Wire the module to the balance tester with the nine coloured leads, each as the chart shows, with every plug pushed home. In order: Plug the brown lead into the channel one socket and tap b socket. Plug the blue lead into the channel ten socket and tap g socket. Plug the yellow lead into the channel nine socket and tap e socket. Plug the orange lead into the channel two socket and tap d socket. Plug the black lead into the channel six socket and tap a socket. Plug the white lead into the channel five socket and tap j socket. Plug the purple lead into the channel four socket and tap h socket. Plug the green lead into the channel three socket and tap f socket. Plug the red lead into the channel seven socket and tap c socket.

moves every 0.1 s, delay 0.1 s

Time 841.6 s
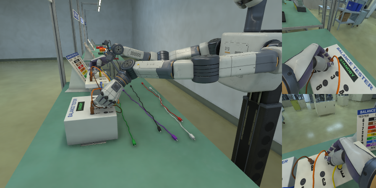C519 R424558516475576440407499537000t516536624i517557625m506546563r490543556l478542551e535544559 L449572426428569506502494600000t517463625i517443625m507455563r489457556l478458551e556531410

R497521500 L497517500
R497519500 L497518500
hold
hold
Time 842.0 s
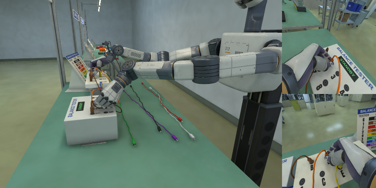C519 R424559516475576440407499537000t517537624i517557626m506546563r490543556l478542551e536545559 L449572426427569506502494600000t518463625i517443625m507455563r489457556l478458551e556532411

hold
R497511500 L496510500
R497505500 L496504500i504527487
R497502500t501519493i502480491m500500502r500499502l500499501 L496502499t500479491i503519491m500500502r500500502l500501501
R498499501t500504498i500496497m500498507r500499504l501498505 L499499499t499495497i500505497m499500504r501503504l501501503
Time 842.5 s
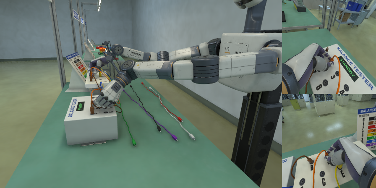C519 R424559516476577441407500537000t516537624i517557626m506546563r490543556l478542551e535544559 L449572426428569506502494600000t517463625i517443625m507455563r489457556l478458551e556531410

R501489506t499494500i498507499m500499507r500497507l500499506 L506490499500501499500t498507500i497494500m499500508r500502508l501502507
R505478512t499492500i499508500m500499509r500498508l501498507 L514478498498502498500t497508500i493492500r500502507l501502506
R514465524500500500500t500493501i499508501 L525471499493507493500t498508500i496492500m500501504e504477471
R524463534503499500500i499504501m500499504 L533473501487512487500i497494500m500500502r500500502l500501502
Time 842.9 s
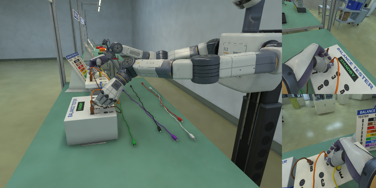C519 R424556518477577440407501537006t515532624i516561624m506544570r490540563l478540557e536543560 L451568425430571506503494600006t515468624i516439625m506455570r490460563l479460557e556529405

R530471542511496500500t500499500l500500501e516487538 L536481502483516483500t500501500i499497500m500500502r500500502l500500502
R532483546519493499500t500501500r500500501e518487537 L535490504482517481500i500501500m500500502
R534495547524491498500i500499500e521489537 L535499504483517481500
R536504546526491497500 L536504504483517481500m500500501
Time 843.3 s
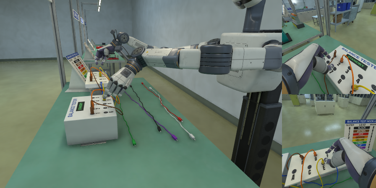C519 R435544535479585451406496533011t515528624i515565625m507543574r490540566l479539559e541538574 L465560426447585502523512596012t515472624i515434625m506456572r490460566l478461560e559519395

R538511547527491497500 L537506504482517482500m500500501
R537516545527491497500 L536509505482517482500
R535520544527490498500 L535512506483516482500m500501501
R534524543527490498500 L534514506483516481500e502490498
